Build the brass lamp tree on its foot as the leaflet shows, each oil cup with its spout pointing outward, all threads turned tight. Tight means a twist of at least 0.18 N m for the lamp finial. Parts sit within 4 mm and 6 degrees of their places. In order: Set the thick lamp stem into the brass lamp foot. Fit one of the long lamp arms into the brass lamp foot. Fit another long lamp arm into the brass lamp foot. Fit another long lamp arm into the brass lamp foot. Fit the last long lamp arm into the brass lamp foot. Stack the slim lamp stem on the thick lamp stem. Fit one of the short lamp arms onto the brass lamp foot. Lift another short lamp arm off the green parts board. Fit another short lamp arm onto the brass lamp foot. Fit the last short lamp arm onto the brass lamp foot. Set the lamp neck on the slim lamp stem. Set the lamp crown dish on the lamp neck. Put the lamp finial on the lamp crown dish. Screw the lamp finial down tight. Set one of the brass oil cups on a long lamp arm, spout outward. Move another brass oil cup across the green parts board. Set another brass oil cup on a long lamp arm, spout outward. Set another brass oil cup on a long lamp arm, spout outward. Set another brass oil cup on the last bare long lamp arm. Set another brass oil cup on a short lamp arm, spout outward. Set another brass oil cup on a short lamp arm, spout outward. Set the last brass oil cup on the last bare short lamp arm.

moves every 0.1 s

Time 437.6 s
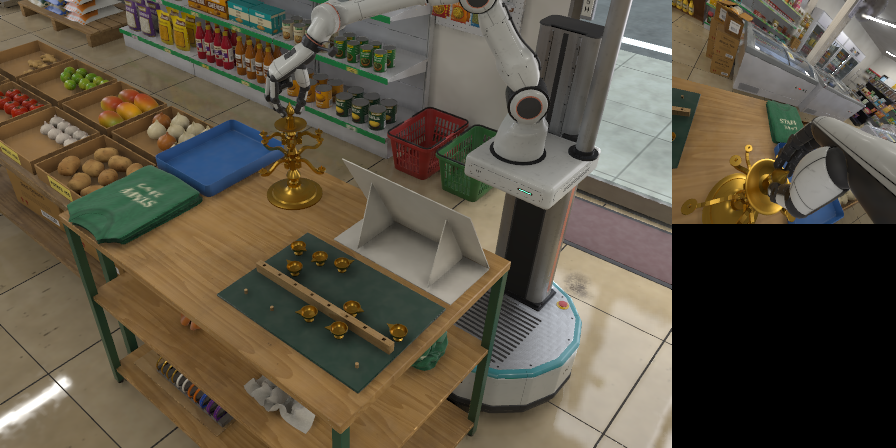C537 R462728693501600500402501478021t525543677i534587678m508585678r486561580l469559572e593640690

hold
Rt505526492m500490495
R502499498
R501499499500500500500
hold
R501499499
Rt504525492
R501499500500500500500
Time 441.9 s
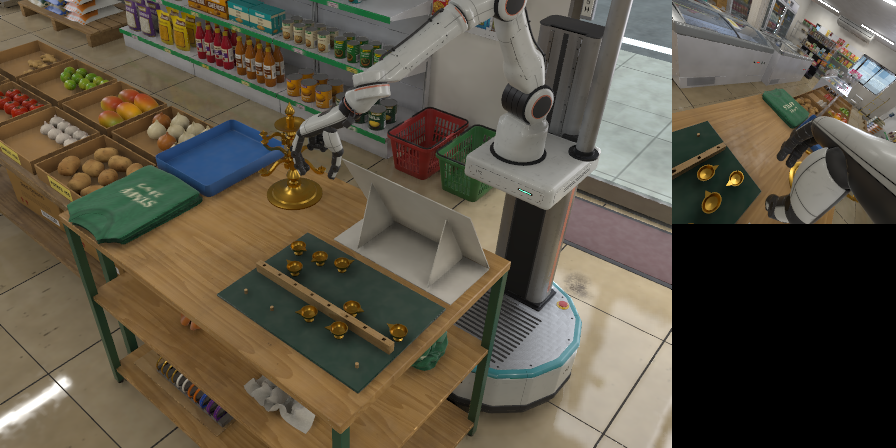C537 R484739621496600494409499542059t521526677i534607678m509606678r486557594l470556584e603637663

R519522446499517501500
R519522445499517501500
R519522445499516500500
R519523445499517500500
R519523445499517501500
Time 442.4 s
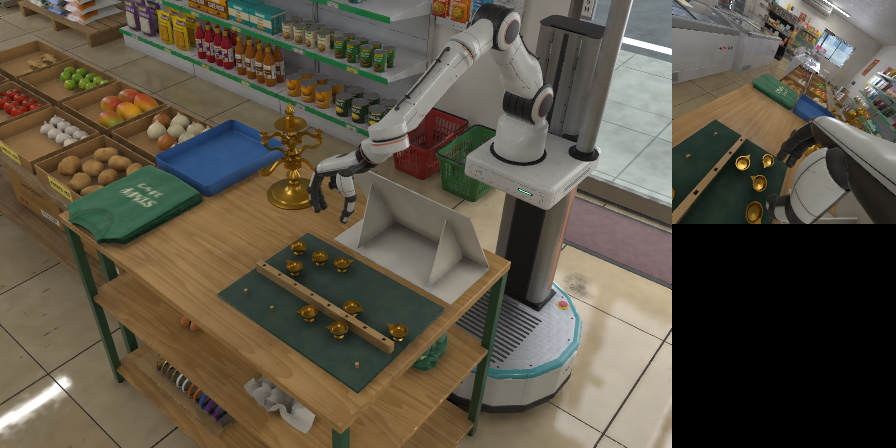C537 R493752591491599495428497569059t521526677i534607678m509606678r486557594l470556584e596649642

R519522445499516501500
R518521447499515501500
R517521450499513500500
R515521455499510500500
R512521460499507500500
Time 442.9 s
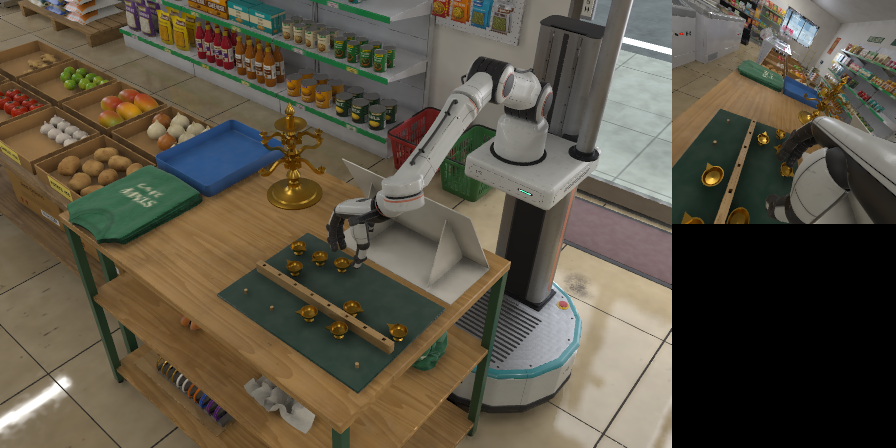C537 R503763562487599498450495586059t521526677i534607678m509606678r486557594l470556584e591675619

R508522468499505500500
R504525476
R501527484499501500500
R498524492
R497518497
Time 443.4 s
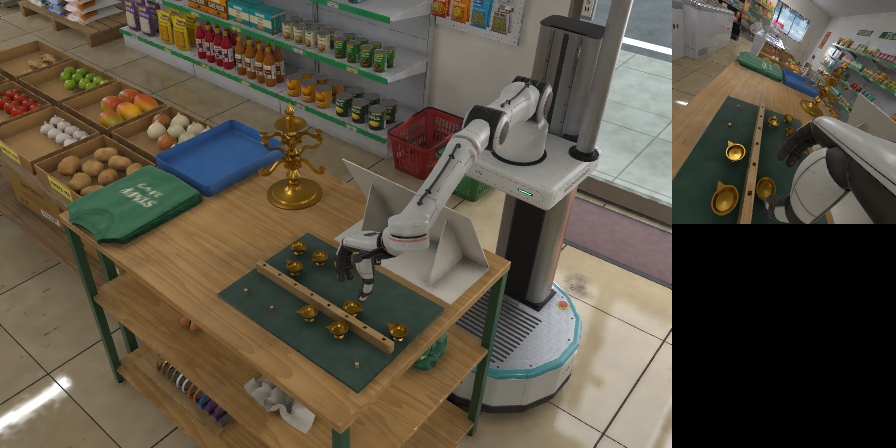C537 R505777550486599499455495589059t521526677i534607678m509606678r486557594l470556584e590700609

R497508500
R499501501
hold
hold
hold
R500499502
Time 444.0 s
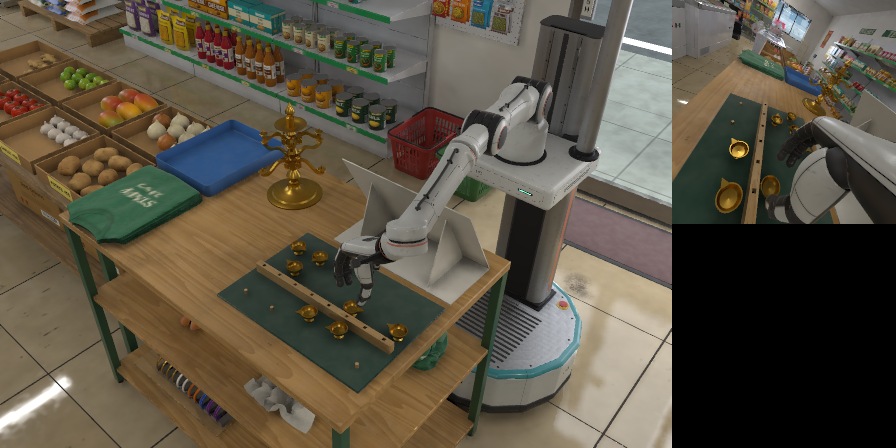C537 R505779549486599498455495589059t521526677i534607678m509606678r486557594l470556584e590702609

R499499503
hold
hold
hold
R502506502t500503500i500497500m500497500
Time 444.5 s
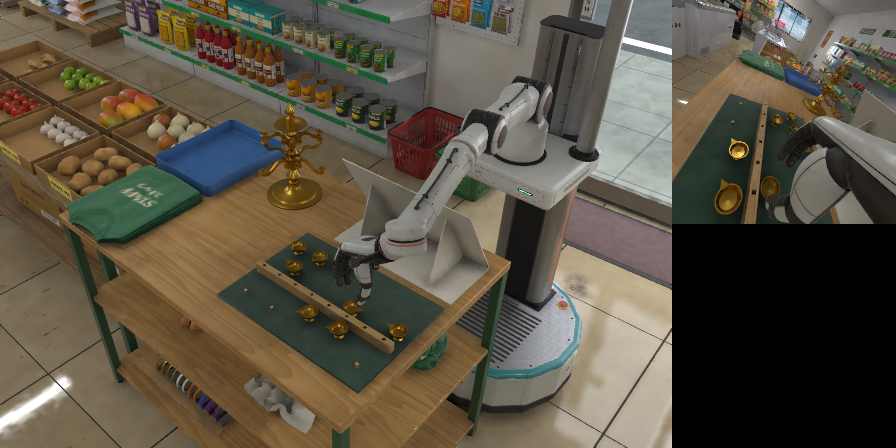C537 R504779550486599498455495589059t521526677i534607678m509606678r486557594l470556584e589702610

R503514503t501505500i500498500m500498500r500500499l500500499
R503517504500499499500t500503500i500498500m500498500r499500500l500499500
R502516503t500502500i500499500m500499500l500499500
R500516502t500499500l500500501
R500517501
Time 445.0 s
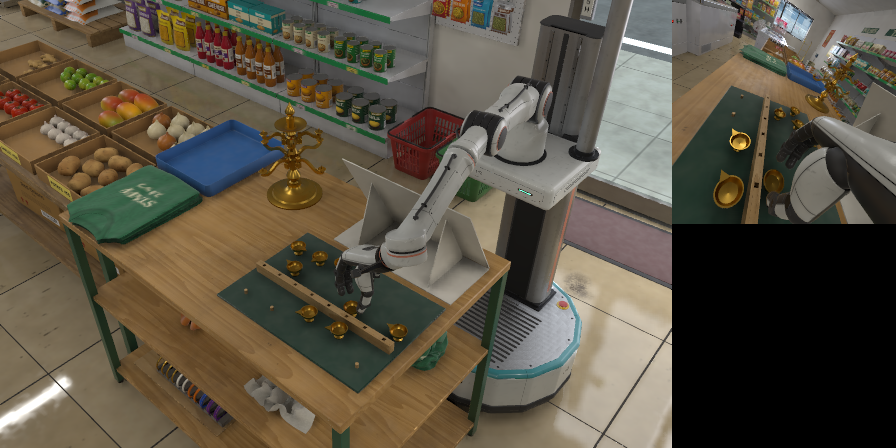C537 R505788551487599498454496589052t521530677i534604678m509604678r485557594l470555585e589703609

R499514501
R499510501t500503500i500497500m500497500
R499505502t500505500i500495500m500495500
R500502501i500495500m500495500
Rt500504500i500495500m500495500
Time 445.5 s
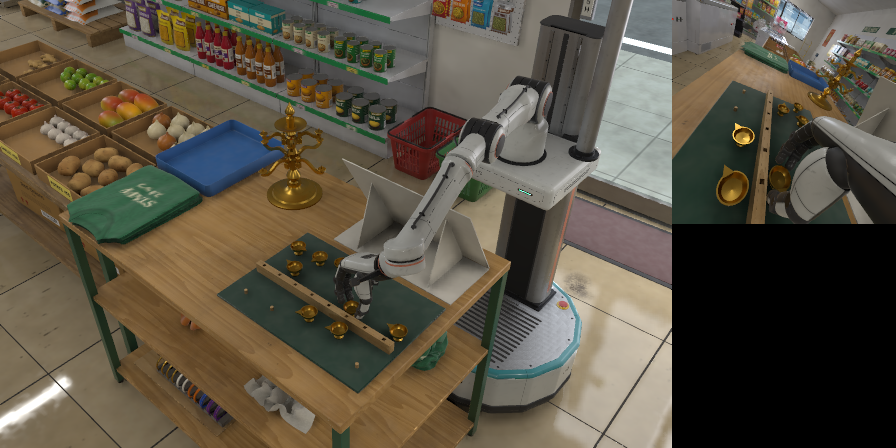C537 R505794550487599498454496589044t521533677i534599678m508599678r485557594l469555585e589708609

Rt500504500i500495500m500495500
Rt500504500i500495500m500495500
Rt500504500i500495500m500495500
Rt500503499i500499499m500499499r500500499l501500499
Rt501507498i499498499m500498498r500501496l501501497
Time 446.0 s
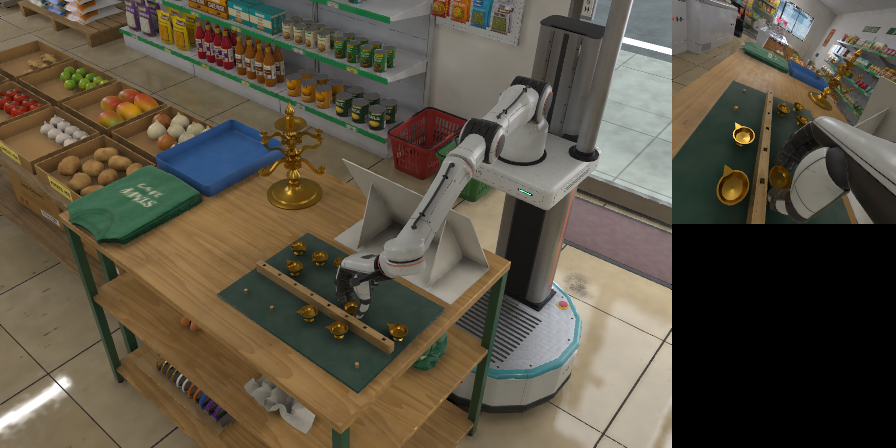C537 R505794550487599498454496589037t521536677i534594678m508594678r485557594l470555585e589708609

Rt501509498i499497499m500497498r501500496l501501496
Rr500500496l501501496
Ri500495499r500500496l501501496
Rm500496499r500500496
Rr500501496l500501497
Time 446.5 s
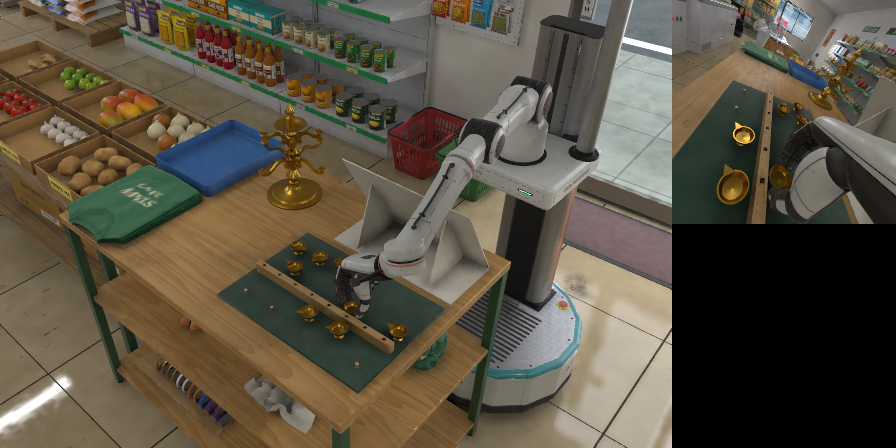C537 R505794550487599498454496589036t522537676i534595678m508595678r486557588l470557579e589708609

Rr500501496l500501497
R500497502
R500489502r500501496l500501497
R500480503
R499472506r500501497l500501497
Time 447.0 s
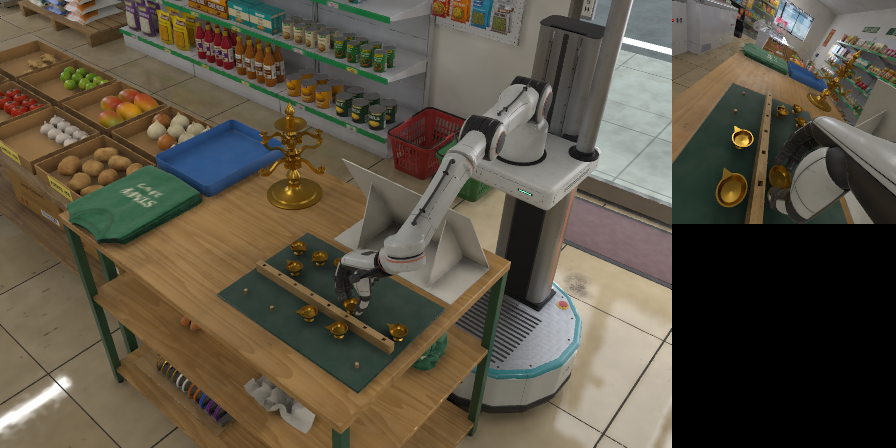C537 R505790551487599498454496589036t522537676i534595678m508594678r486558582l469559574e589704609

R497468510r499502498
R493469516
R490474524500501500500
R485480533r500502499
R481482540500502500500
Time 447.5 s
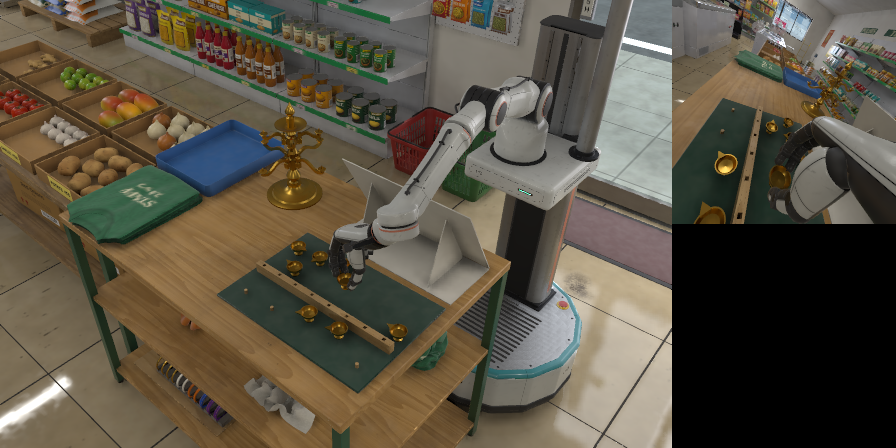C537 R500776561487599497454496589036t522537676i534595678m508594678r486560580l469560572e588686616

R477482547501503500500
R476481551501503500500
R475480553501503500500
R475480553501503500500
R476481552501504500500
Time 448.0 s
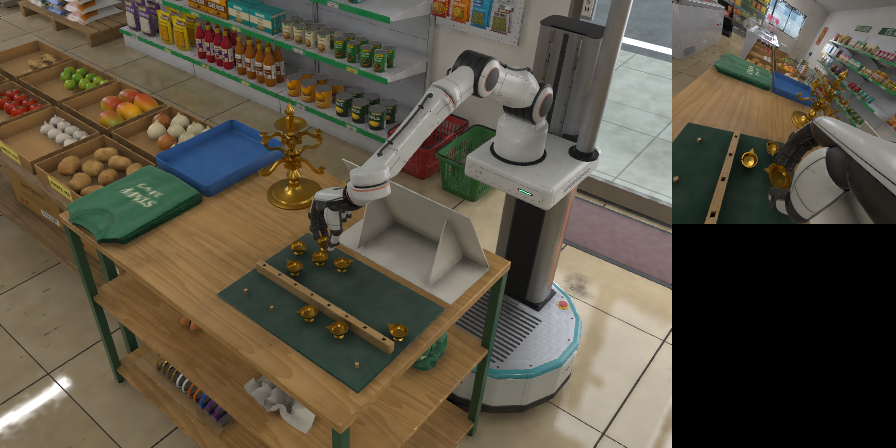C537 R486766588487599498458496591036t522537676i534595678m508594678r486561580l469559572e583670630

R478481551501504501500
R480481552501503501500
R483481553501503501500
R486481553501503501500
R489481552502503500500
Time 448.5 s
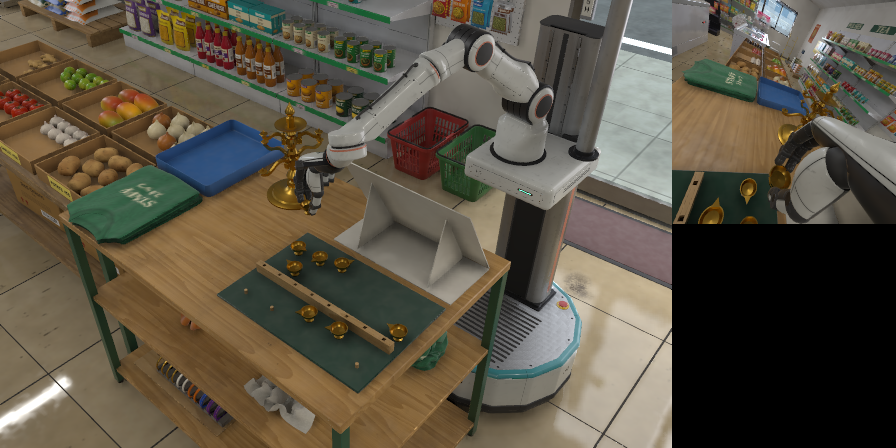C537 R476756616486599499464496593036t522537676i534595678m508594678r486561580l469559572e582659644

R493482550502503500500
R496484547501503500500
R501485544501503501500
R506485543501503501500
R511485543501503500500
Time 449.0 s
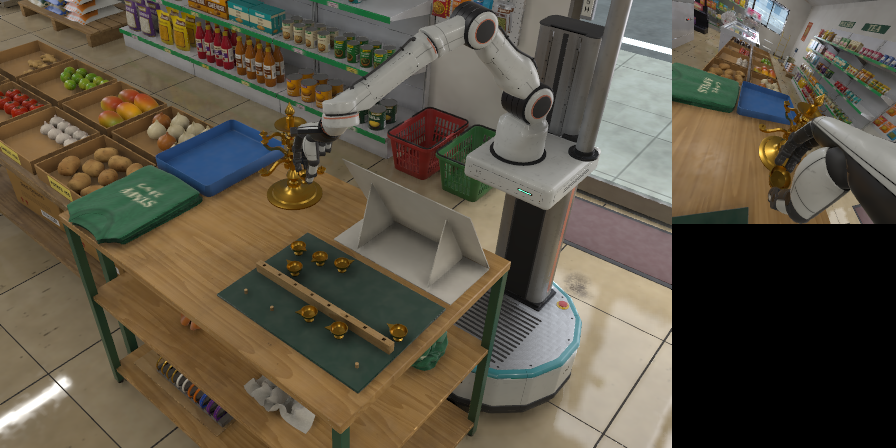C537 R475748642486599501468495595036t522537676i534595678m508594678r486561580l469559572e586649656

R514486543501502500500
R516487544501502500500
R517490542501502500500
R514497535501502500500
R511504528
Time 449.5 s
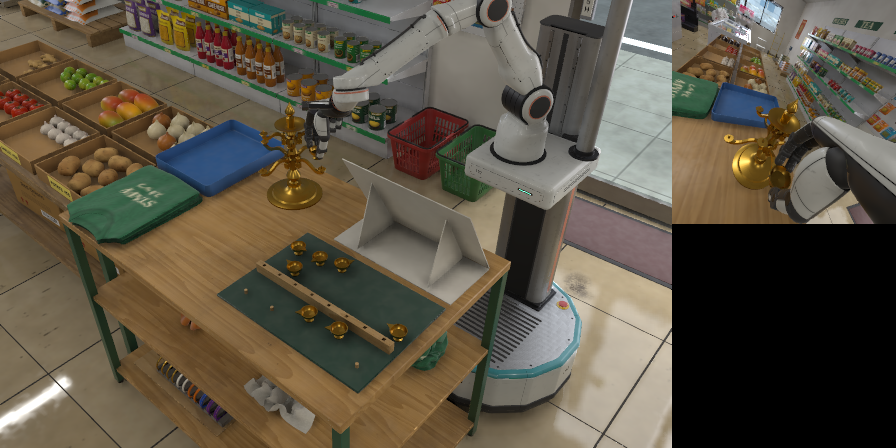C537 R482743664485599501471494596036t522537676i534595678m508594678r486561580l469559572e595640667

R509512521
R507517514
R504519508501501500500
R502518503
R501510500
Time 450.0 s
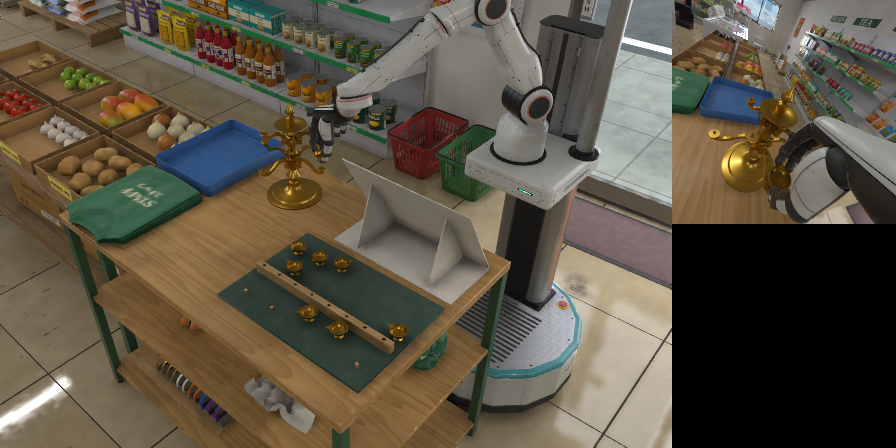C537 R485752671486599502472494596036t522537676i534595678m508594678r486561580l469559572e594640668

R501503500
hold
hold
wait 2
R502498499
hold
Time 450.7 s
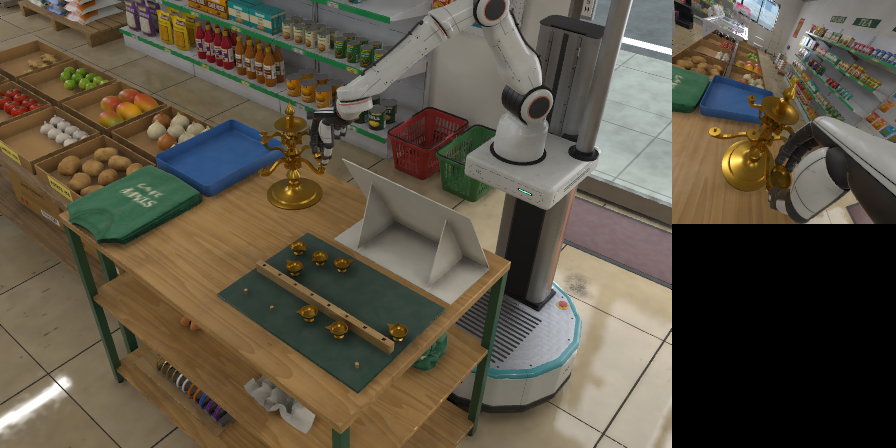C537 R485753670486599503472494596036t522537676i534595678m508594678r486561580l469559572e594640668

hold
hold
R501500501501500500500
hold
R501502501501499500500
R501503501
